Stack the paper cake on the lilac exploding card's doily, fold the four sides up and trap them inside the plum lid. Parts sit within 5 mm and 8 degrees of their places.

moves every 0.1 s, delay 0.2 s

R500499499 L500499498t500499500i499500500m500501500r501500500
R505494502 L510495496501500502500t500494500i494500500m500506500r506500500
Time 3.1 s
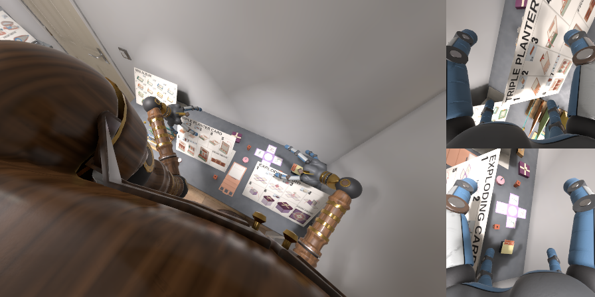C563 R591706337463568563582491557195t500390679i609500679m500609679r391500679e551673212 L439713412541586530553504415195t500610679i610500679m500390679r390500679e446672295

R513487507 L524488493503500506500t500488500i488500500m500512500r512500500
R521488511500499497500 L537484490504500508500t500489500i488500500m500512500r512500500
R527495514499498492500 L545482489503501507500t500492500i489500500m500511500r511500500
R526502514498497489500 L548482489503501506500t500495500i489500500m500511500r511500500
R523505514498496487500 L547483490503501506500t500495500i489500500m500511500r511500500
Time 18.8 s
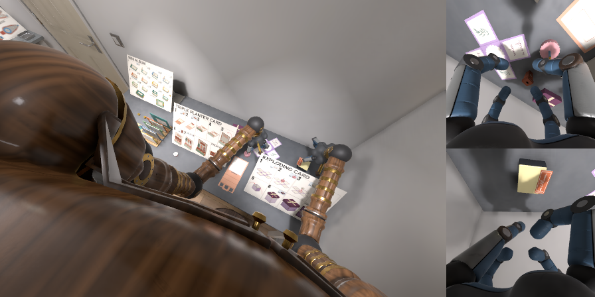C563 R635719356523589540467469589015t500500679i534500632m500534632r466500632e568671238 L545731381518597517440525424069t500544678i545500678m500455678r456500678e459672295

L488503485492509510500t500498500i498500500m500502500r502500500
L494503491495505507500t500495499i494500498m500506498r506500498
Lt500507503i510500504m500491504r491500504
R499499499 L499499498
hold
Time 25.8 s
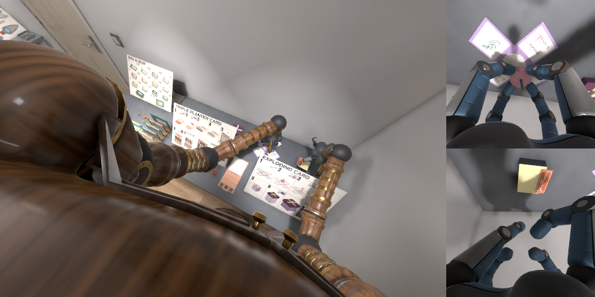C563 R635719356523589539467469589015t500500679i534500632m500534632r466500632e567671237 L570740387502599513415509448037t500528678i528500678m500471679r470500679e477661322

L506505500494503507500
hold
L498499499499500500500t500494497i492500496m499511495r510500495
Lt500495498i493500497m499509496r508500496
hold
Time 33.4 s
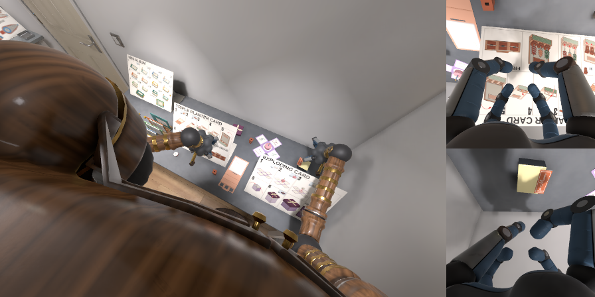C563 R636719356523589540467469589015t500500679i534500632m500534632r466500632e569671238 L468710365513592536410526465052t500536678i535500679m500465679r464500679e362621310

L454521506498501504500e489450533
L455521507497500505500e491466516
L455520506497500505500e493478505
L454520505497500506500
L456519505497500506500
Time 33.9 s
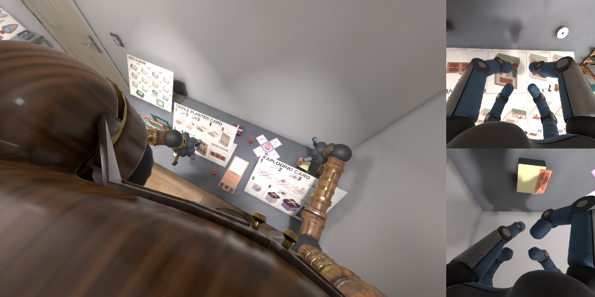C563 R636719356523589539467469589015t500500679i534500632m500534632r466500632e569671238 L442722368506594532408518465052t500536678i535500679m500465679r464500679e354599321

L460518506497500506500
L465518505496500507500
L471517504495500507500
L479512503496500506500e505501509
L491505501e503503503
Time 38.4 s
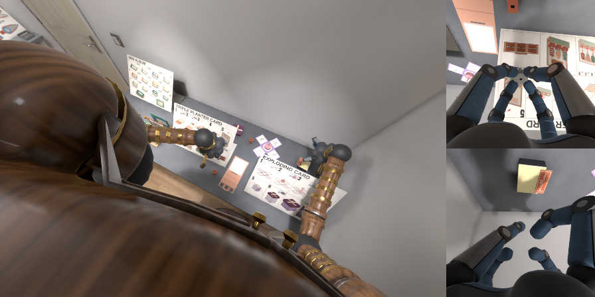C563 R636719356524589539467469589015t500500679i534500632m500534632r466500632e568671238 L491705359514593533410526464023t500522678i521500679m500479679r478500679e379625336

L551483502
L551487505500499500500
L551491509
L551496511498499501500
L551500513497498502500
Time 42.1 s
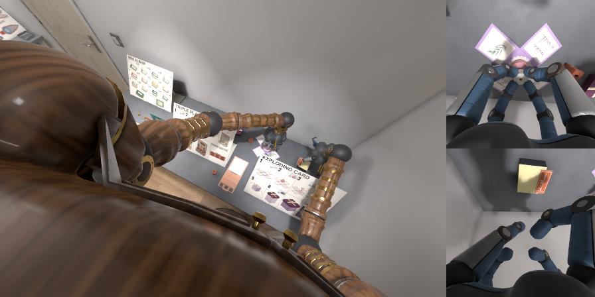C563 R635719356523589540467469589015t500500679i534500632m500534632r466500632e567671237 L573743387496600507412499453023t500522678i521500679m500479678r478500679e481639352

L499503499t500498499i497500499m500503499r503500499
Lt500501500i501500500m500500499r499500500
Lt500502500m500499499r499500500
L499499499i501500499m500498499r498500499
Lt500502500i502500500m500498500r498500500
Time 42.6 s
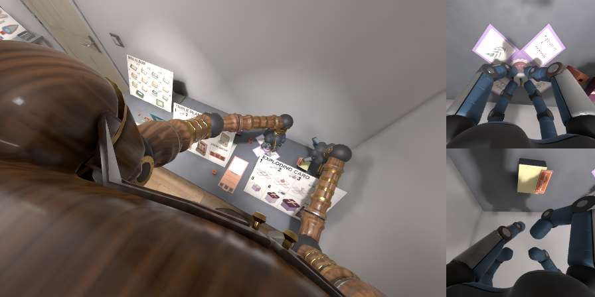C563 R635719356523589540467469589015t500500679i534500632m500534632r466500632e567671237 L573745386496600507412499453027t500523679i522500680m500477679r476500679e482639352

Lt500505500i507500500m500495500r494500500
Lt500505500i507500500m500495501
hold
Lm500498500
hold
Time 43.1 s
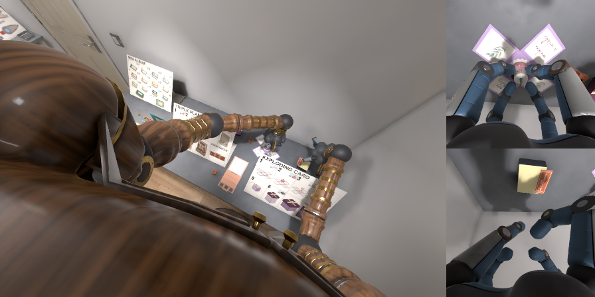C563 R635719356523589540467469589015t500500679i534500632m500534632r466500632e567671237 L573745386496600507412500453037t500529678i529500679m500472679r471500679e482639352

Lm500499500
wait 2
R497500502499493498500 L499496499
R494501506497486495500 L499492499
R491502509497484494500 L498490499t500501500
R489502511497484494500 L497489499
R488503513497483495500 L497488498
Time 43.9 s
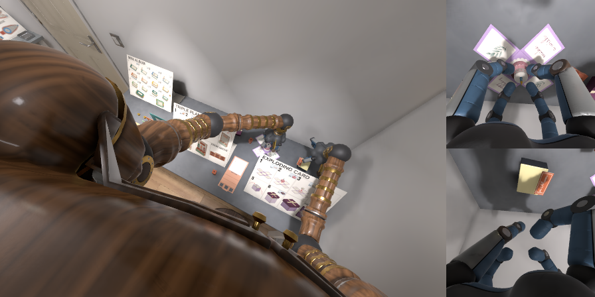C563 R633720358522589540453473584015t500500679i534500632m500534632r466500632e568670238 L573743386496600507412500453039t500529678i530500679m500471679r470500679e481639352

R487503513497483495500 L496488498
R487504513497484495500 L495488497501500499500
R487504514497484495500 L494487496502500498500
R487503514497484495500 L491487495502500498500
R486504513496484495500 L489487495502500497500
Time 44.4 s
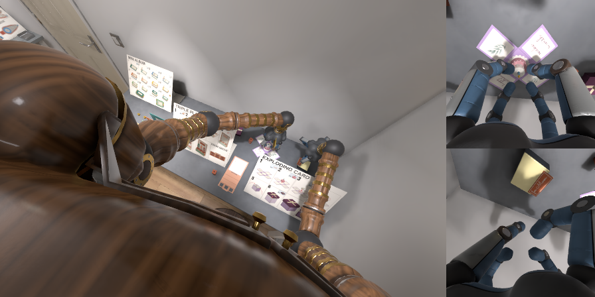C563 R627722365518589541427484567015t500500679i534500632m500534632r466500632e570669242 L571737385497600508412501453040t500530678i530500679m500471679r470500679e474640353

R486504514496484496500 L487489494503500496500e476505500
R487504515497483497500 L485491492504501496500
R487505515497483497500 L485492492504501496500
R487504515497484497500 L484494491503500496500
R486504515497483497500 L483496491503500496500
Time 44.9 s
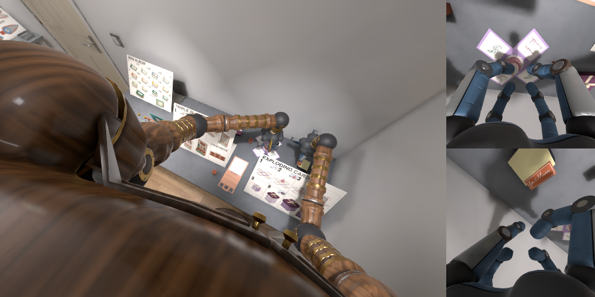C563 R619725374512591540409495540015t500500679i534500632m500534632r466500632e573667249 L566731383504599514412510454040t500530678i530500679m500471679r470500679e460645352

R486504516496483497500 L484498491503500497500
R486504516496483498500 L485499491503500498500
R486504517497483499500 L486500492502500498500
R486504518497483499500 L486502492502500499500
R485504519497483499500 L487503492e489502497
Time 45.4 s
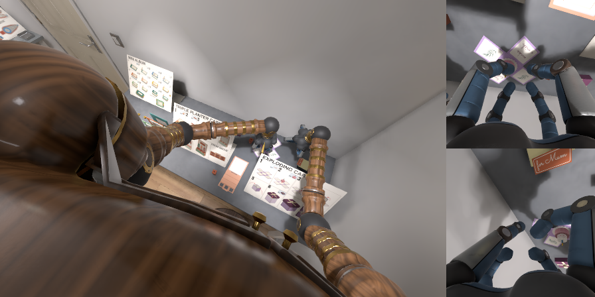C563 R612728383505593536400502509015t500500679i534500632m500534632r466500632e578662259 L557729378511597520413519455040t500530678i530500679m500471679r470500679e446650345

R484504519497483500500 L488503493501500501500
R484504519497483500500 L489503494
R485504519497483501500 L489504494500499502500
R486505518498483501500 L490505494
R488505515499483501500 L493506495501500502500
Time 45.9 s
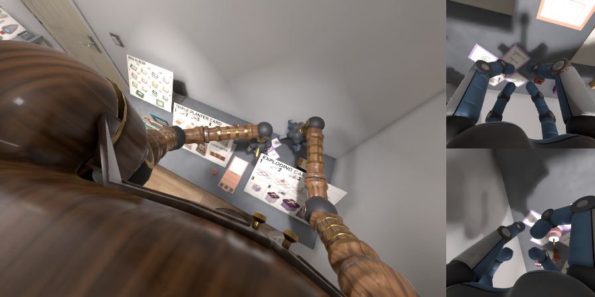C563 R603732394495595530403503476015t500500679i534500632m500534632r466500632e583653273 L551731375511597522413520455040t500530678i530500679m500471679r470500679e440652342

R491505510499484501500 L495507496501500502500
R495502504499490501500 L497504497
hold
hold
hold
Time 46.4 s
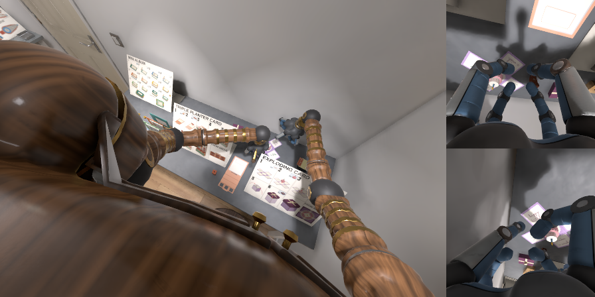C563 R598734400487596524412500452015t500500679i534500632m500534632r466500632e585646282 L547734373508597522413518455040t500530678i530500679m500471679r470500679e439653341

R500499499
hold
L500500499
L501500498
hold
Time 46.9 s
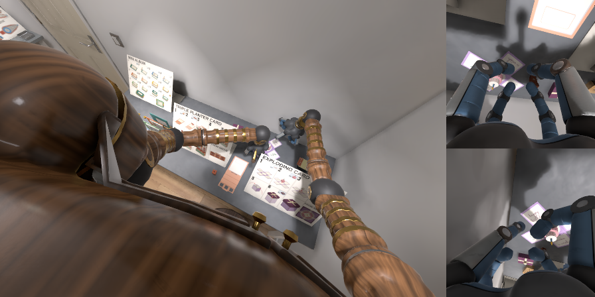C563 R598734400487596524412500452015t500500679i534500632m500534632r466500632e585646282 L548734374508597522413518455040t500530678i530500679m500471679r470500679e439653341

hold
hold
Lt500496501m500499501r500500501
Lt500484500i500498504m500500504r500499504
Lt500460492i509496510m499490510r491498509
Lt500451483i501495508m499499508r499497508
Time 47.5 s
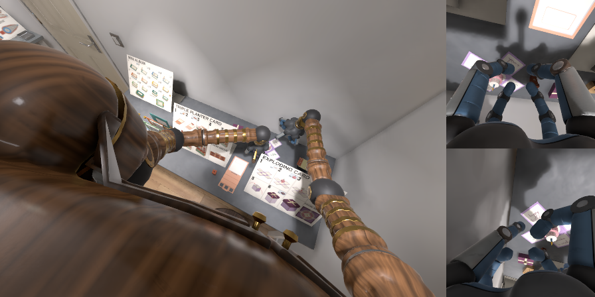C563 R598734400487596524412500452015t500500679i534500632m500534632r466500632e585646282 L548734373508597522413518455038t500527679i530500679m500470680r470500680e440653341

Lt500460481i497497504m499503504r502497504
Lm500506501
Lt500491493m500505500r505499500
Lt500498498i497500499m500504499r504500499
Lt500501501i492501491m500509490r513502488
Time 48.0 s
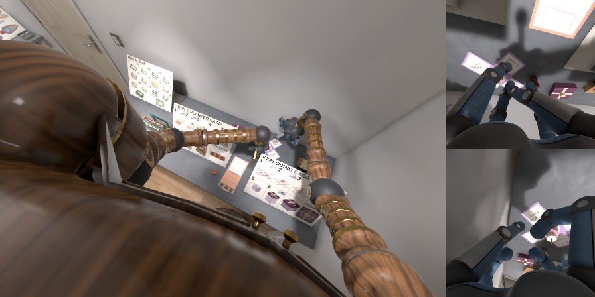C563 R598734400487596524412500452015t500500679i534500632m500534632r466500632e585646282 L548734373508597522413518455000t500474662i532495689m499466689r468496689e440653341

Lt500513510i493503472m501507471r504503471
Lt500519513i502504452m501500452r497503454
Lt500526517i513503456m501495452r486502458
Lt500529518i515502474m500502463r486501476
Lt500514507m500497489
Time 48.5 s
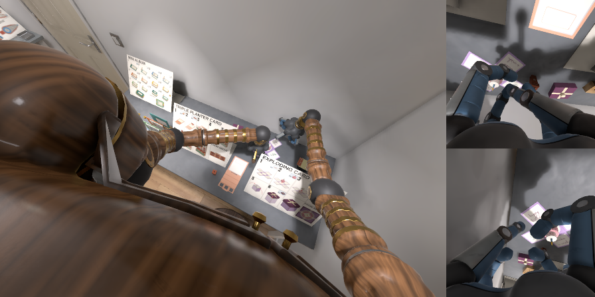C563 R598734400487596524412500452015t500500679i534500632m500534632r466500632e585646282 L548734373508597522413518455000t500476664i522499649m500461663r478499648e440653341

Lm500498496r495500497
Lt500503501
R500505498 L500507499t500501500r499500499
R501516497 L500520499
R501524497 L500528499500500501500
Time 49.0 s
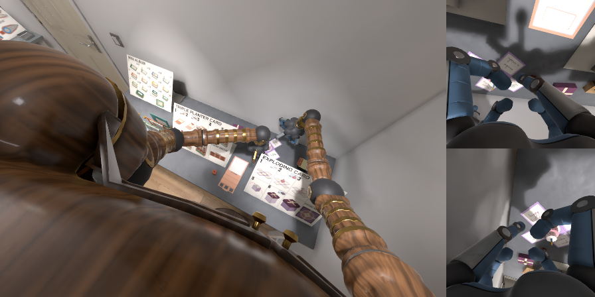C563 R598735400487596524412500452015t500500679i534500632m500534632r466500632e585646283 L548735373508597522413518455016t500501679i534500632m500465633r466500632e440653341

R501526498 L499528499
R500525498 L500524499500500500500e507502498
R499523498 L500519498e506501499
R499515497 L501512500
R495505495 L504505501
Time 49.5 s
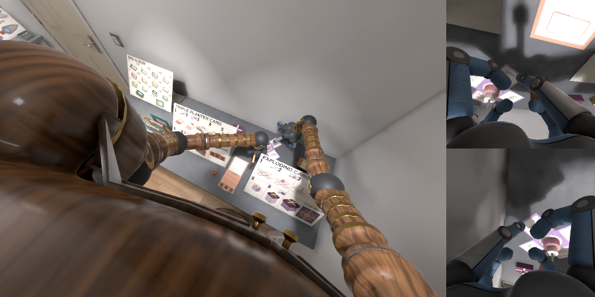C563 R598749400486596524412499452015t500500679i534500632m500534632r466500632e584640289 L548749373507597522413517454016t500500679i534500632m500465632r466500632e443655338

R493500493 L506500502t500499500
R493500493 L506499502
R496499495 L504498501t500501501
R497497496 L502496501
R498492497500500501500 L501492500501500498500
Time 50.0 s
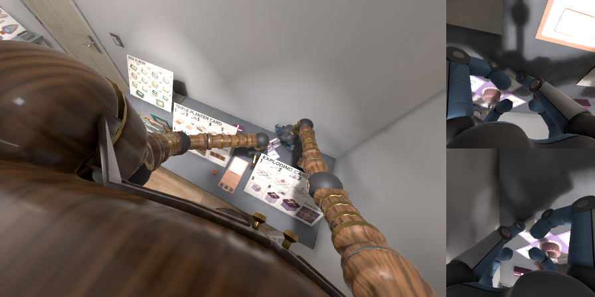C563 R596751399487596525412500452016t500499679i534500632m500534632r466500632e583643287 L550751375507597522413517454016t500501679i534500632m500465632r466500632e446655339

R499486497501500504500t500503499 L501486500502500496500t500497499
R498483495503499506500t500504498 L501483499503500494500t500496498
R497482494504499508500 L502483499505501492500
R498488495503500507500 L501488499504501494500t500495497
R502497499500500502500t500506497 L497497498501500499500t500496497
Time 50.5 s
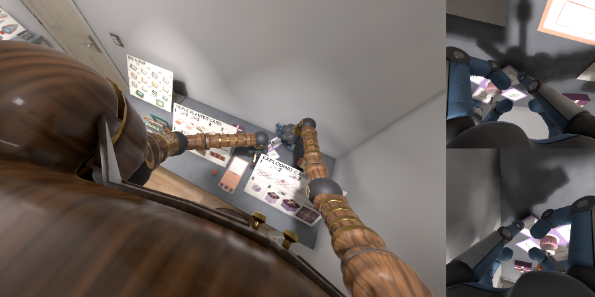C563 R595745398481594527412496452018t500497681i534500632m500534632r466500632e584648280 L551745375514596525414524455017t500502680i534500632m500465632r466500632e440656337

R506507503498500497500 L494507497498500503500
R508512506497500494500 L493513496496499506500
R507514505497501493500t500499500 L494515496496499507500t500501501
R503513502498501495500t500498501 L496515496497500505500t500502501e514498506
R501510498499500497500t500498501 L498511497499500503500
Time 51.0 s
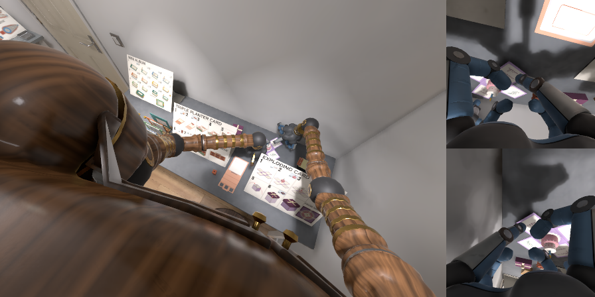C563 R598748399483595526412497452012t500502678i534500632m500534632r466500632e585642287 L549747374511597524413521455013t500498677i534500632m500465632r466500632e442656337

R499503497500500498500
Rt500498501
hold
Rt500498501
hold
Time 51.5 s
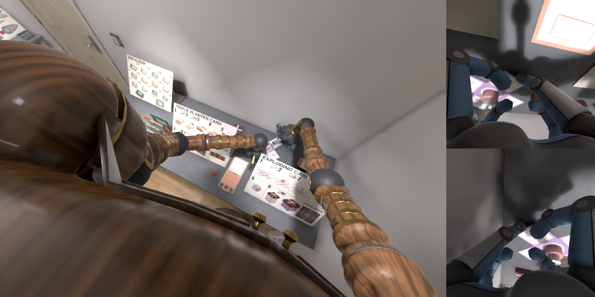C563 R598751400487596525412500453014t500501678i534500632m500534632r466500632e584640290 L548751373507597522413517454015t500500678i534500632m500465632r466500632e444655338

R499500497 L501500500t500499500
R496500495t500497501 L503499501
R493499493 L505499502
R492500493t500499501 L505499502
R494499495 L504498501t500501500
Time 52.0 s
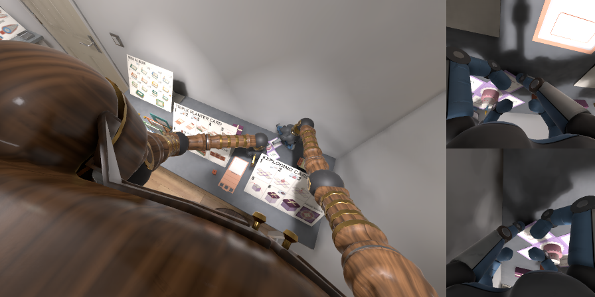C563 R598751400487596525412500453016t500499679i534500632m500534632r466500632e584641289 L549751374507597522413517454015t500500678i534500632m500465632r466500632e444655338

R497496496 L502495500
R498492496500500502500t500501499 L500491499501501499500
R499487497502500504500t500501499 L500488499502501496500t500499500
R499485496503500507500t500503498 L500486499504500493500
R498484494504499509500t500504498 L501485499505501491500t500497499
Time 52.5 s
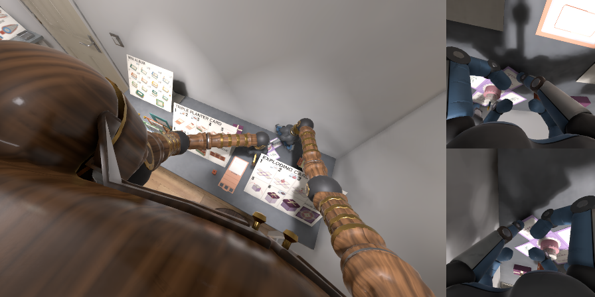C563 R596748398485595526412499453018t500497680i534500632m500534632r466500632e583646283 L550748375510597523413520455017t500502679i534500632m500465632r466500632e443655338

R496484494505499511500 L503485500506501489500
R496485493505499511500t500504498 L504486501507501489500
R494487493505498511500t500504498 L506487502507501489500
R493488492505498511500 L508489503506501489500t500498499
R492490491505499511500 L508490503506501489500t500498499
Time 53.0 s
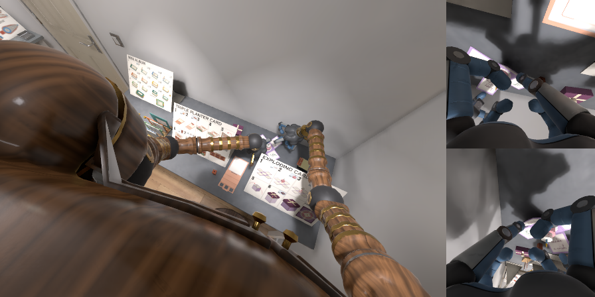C563 R593740396467588533414487450015t500500679i534500632m500534632r466500632e586651276 L553740376529590534418541460015t500500679i534500632m500465632r466500632e432657333

R490491491505499512500 L509491504507501489500t500499499
R489492491505499512500 L511493505507501489500
R489493490505499510500 L512495504506501489500t500501500
R488496490505499509500t500499501 L511496505506501490500
R488499490504499509500t500498501 L511499505506501491500t500501501
